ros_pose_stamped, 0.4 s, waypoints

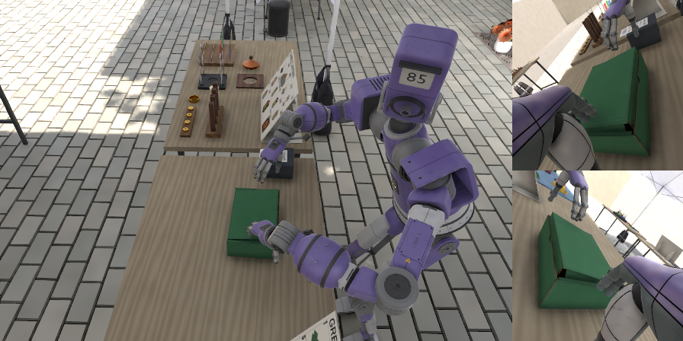R 424 -220 96, 16 15 -97, 71 66 22, 89, tips 15 -5 124, 21 99 125, 4 99 125, -13 99 122. L 494 121 114, 1 -9 -100, -34 94 -9, 96, tips 15 12 123, 21 -105 124, 4 -106 125, -13 -107 122. Base. Camera 646 856 1108, -12 -73 -67, -99 14 1
right_pose: {position: {x: 0.4242, y: -0.2196, z: 0.0956}, orientation: {x: 0.397, y: 0.911, z: 0.103, w: 0.043}}
right_gripper: {position: 0.0890}
right_thumb: {thumb_x: 0.0151, thumb_y: -0.0051, thumb_z: 0.1240}
right_index: {index_x: 0.0213, index_y: 0.0991, index_z: 0.1250}
right_middle: {middle_x: 0.0039, middle_y: 0.0988, middle_z: 0.1255}
right_ring: {ring_x: -0.0126, ring_y: 0.0988, ring_z: 0.1216}
left_pose: {position: {x: 0.4939, y: 0.1210, z: 0.1137}, orientation: {x: 0.174, y: -0.984, z: 0.045, w: 0.002}}
left_gripper: {position: 0.0960}
left_thumb: {thumb_x: 0.0151, thumb_y: 0.0122, thumb_z: 0.1228}
left_index: {index_x: 0.0209, index_y: -0.1052, index_z: 0.1241}
left_middle: {middle_x: 0.0037, middle_y: -0.1058, middle_z: 0.1250}
left_ring: {ring_x: -0.0128, ring_y: -0.1067, ring_z: 0.1219}
base: {forward: 0.0000, left: 0.0000, turn_left: 0.000}

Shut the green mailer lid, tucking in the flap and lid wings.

right_pose: {position: {x: 0.4235, y: -0.2203, z: 0.0953}, orientation: {x: 0.398, y: 0.910, z: 0.106, w: 0.042}}
right_gripper: {position: 0.0888}
right_thumb: {thumb_x: 0.0150, thumb_y: -0.0050, thumb_z: 0.1240}
right_index: {index_x: 0.0212, index_y: 0.0989, index_z: 0.1251}
right_middle: {middle_x: 0.0048, middle_y: 0.0987, middle_z: 0.1255}
right_ring: {ring_x: -0.0125, ring_y: 0.0987, ring_z: 0.1215}
left_pose: {position: {x: 0.4556, y: 0.0659, z: 0.1287}, orientation: {x: 0.159, y: -0.984, z: -0.068, w: 0.035}}
left_thumb: {thumb_x: 0.0152, thumb_y: 0.0126, thumb_z: 0.1228}
left_index: {index_x: 0.0209, index_y: -0.1050, index_z: 0.1241}
left_middle: {middle_x: 0.0037, middle_y: -0.1064, middle_z: 0.1250}
left_ring: {ring_x: -0.0128, ring_y: -0.1065, ring_z: 0.1219}
